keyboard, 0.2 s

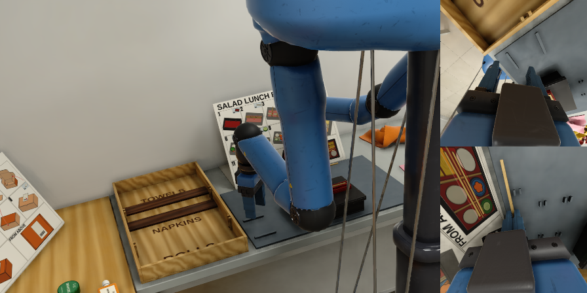R 215 889 1621, 0 100 0, 32 0 -95, 5. L 0 811 1277, 0 100 0, 44 0 90, 60. Base. Camera 1762, -5 43 90, 99 12 0

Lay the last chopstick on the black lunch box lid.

R> r6 x5
